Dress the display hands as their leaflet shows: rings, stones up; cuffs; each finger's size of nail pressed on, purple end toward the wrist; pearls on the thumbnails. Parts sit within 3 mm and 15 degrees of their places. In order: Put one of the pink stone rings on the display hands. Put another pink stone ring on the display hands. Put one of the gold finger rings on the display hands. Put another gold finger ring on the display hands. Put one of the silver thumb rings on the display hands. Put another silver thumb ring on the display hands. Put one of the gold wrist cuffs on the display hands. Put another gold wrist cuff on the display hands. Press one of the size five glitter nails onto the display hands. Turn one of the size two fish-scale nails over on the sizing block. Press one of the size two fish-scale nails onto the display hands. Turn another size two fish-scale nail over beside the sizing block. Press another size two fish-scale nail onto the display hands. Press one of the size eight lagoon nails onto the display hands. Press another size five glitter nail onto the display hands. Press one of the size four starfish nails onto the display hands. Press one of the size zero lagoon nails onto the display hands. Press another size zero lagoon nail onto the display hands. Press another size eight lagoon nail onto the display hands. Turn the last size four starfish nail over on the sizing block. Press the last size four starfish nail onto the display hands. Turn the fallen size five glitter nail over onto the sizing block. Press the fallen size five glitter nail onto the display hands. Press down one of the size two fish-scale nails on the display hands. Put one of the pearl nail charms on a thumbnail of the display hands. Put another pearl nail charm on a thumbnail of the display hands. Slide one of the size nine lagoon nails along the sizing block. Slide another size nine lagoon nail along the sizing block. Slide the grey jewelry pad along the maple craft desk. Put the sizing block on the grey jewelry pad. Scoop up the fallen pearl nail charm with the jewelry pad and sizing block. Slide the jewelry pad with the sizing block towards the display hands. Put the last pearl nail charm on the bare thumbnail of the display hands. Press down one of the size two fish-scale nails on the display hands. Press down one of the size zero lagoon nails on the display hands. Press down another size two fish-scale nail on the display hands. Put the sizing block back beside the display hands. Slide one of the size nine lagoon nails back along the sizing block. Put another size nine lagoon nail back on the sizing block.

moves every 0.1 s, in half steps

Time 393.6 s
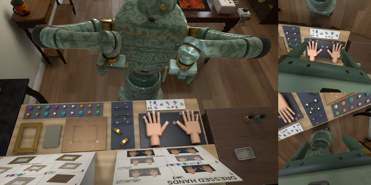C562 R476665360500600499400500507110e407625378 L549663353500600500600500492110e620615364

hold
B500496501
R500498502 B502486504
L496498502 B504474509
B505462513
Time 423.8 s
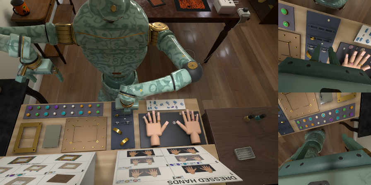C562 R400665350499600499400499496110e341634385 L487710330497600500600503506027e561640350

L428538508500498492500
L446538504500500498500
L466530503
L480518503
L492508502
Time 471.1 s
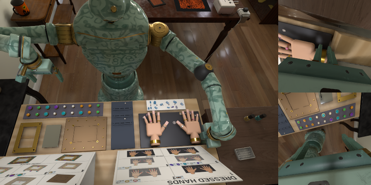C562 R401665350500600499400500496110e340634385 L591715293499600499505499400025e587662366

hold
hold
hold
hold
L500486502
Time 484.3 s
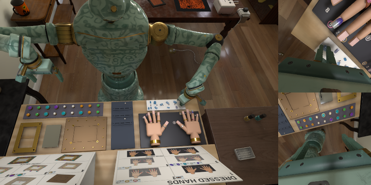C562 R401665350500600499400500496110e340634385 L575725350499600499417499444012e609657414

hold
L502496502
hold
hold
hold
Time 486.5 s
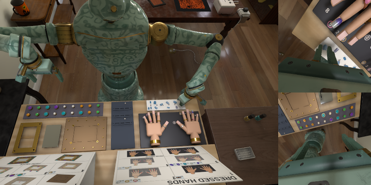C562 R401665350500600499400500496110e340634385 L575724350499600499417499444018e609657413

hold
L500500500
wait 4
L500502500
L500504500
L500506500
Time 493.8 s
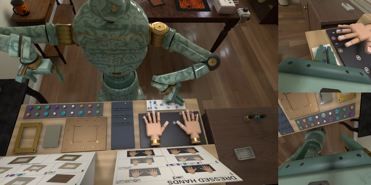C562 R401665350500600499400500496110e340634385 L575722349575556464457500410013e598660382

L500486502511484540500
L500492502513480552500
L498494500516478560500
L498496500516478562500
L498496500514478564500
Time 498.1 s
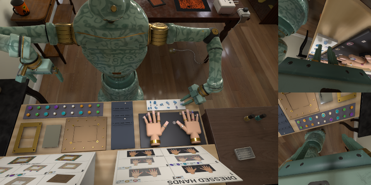C562 R401665350500600499400500496110e340634385 L574721349443581484526500403019e608660429

L502498500516502438500
L502500500516500438500
L502498500514500444500
L502498500513500452500
L500498500509500464500
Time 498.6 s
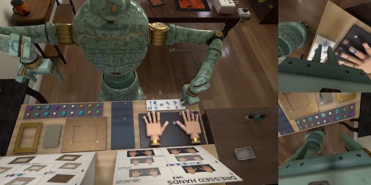C562 R401665350500600499400499496110e340634385 L574721349491600497525499403019e609655418

L500498500507500476500
L500500502504500486500
hold
hold
L500498500
L500498500
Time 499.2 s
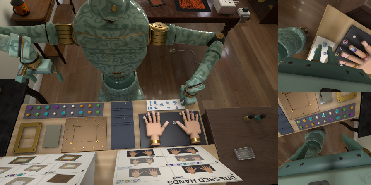C562 R401665350500600499400500496110e340634385 L574721350499600499525499403019e609654413

hold
hold
L502506502500500500497
L502514502
L504518502500502500500
L504520500
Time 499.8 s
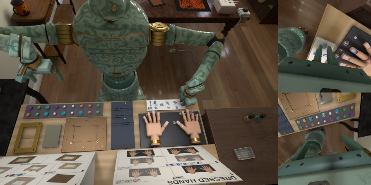C562 R401665350500600499400500496110e340634385 L574723350499600499525499403016e609654413

L502516500
L500510502
L500506502
hold
hold
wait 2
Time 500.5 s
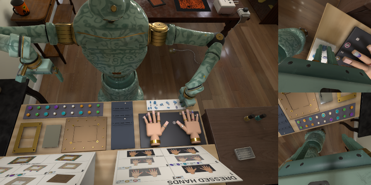C562 R401665350500600499400500496110e340634385 L575726350499600499525499403016e609654412

L500500500500500500495
hold
hold
hold
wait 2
L500488502
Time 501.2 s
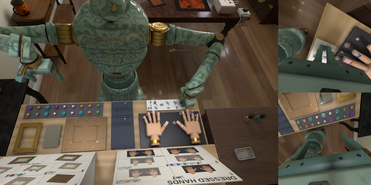C562 R401665350500600499400500496110e340634385 L575726350499600499525500403013e609654412

L500474500500498500500
L500454496500484500500
L502440490500464500500
L503444482500444500500
L505458476500428500500
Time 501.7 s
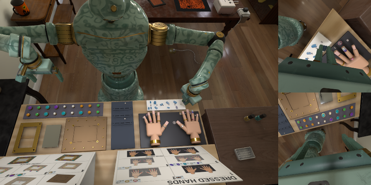C562 R401665350500600499400500496110e340634385 L575713347499600499555499416013e609653412

L507476472502420500500
L507490470502418500500
L507496468500418500500
L507500470500422500500e497486476
L507502474500432500500e495484478
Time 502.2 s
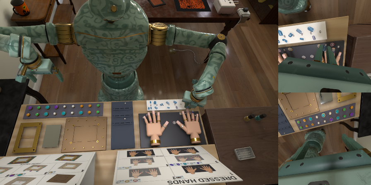C562 R401665350500600499400500496110e340634385 L577711338499600500597501476013e607650405

L505500478498442500500
L504500486498460500500
L502500492500476500500
L500500496500488500500
L500500500
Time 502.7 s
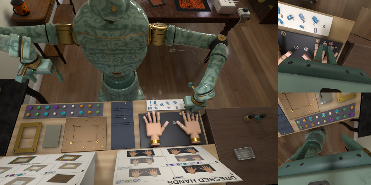C562 R401665350500600499400500496110e340634385 L578711335499600500600501504013e607648402

hold
hold
hold
L500508500
L500516502
L500516502
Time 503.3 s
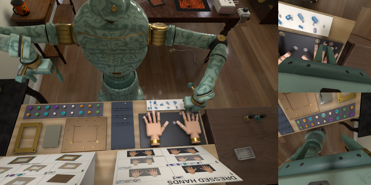C562 R401665350500600499400500496110e340634385 L578713335499600499600501504013e607649402

L500512502
L500508500
L498502500500500500504
hold
hold
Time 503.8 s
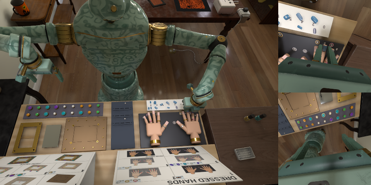C562 R401665350500600499400500496110e340634385 L578715335499600500600501504017e607649401

hold
L500494502
L500490500
L500488500
L500490500
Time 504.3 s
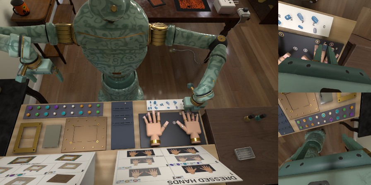C562 R401665350500600499400500496110e340634385 L578713335499600499600501504017e607649402

L500494502
hold
L500498500
L500498500500500500482
hold
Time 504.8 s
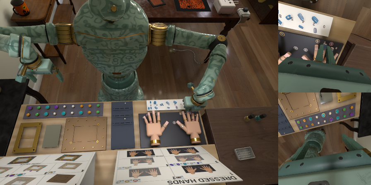C562 R401665350500600499400500496110e340634385 L578713335499600500600501504000e607649402

hold
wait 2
L500502500
L500506500
L500506502
L500506502
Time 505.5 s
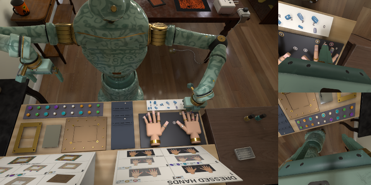C562 R401665350500600499400500496110e340634385 L578714335499600500600501504000e607649401

hold
hold
hold
hold
hold
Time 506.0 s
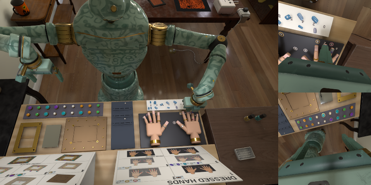C562 R401665350500600499400500496110e340634385 L578714335499600499600501504000e607649401

hold
hold
hold
hold
hold
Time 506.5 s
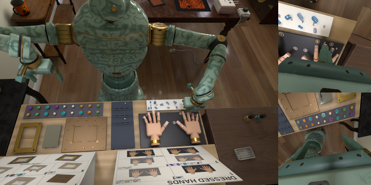C562 R401665350500600499400500496110e340634385 L578714335499600499600501504000e607649401

hold
hold
hold
L500492502
L494480506500494500517
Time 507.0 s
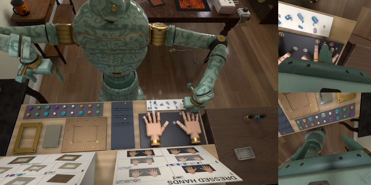C562 R401665350500600499400500496110e340634385 L578713335499600500600501504000e607649402

L473478519500478500500
L449486535500462500500
L429494548500448500500
L417502554500440500500
L421510552500440500500
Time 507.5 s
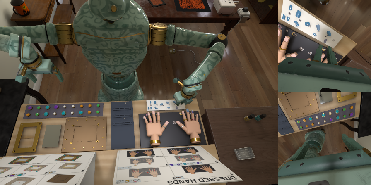C562 R401665350500600499400500496110e340634385 L563710345500600499591501541017e607649403

L431518546502444502500e495488482
L453534533502458502500
L474544517500472502500
L490538508500482502500
L496524504500490500500
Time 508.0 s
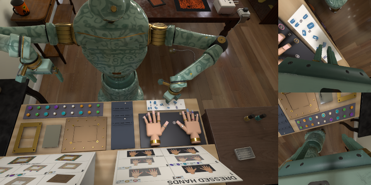C562 R401665350500600499400500496110e340634385 L552719352499600500571501570017e606648399

L498510502
hold
hold
hold
hold
L500508500
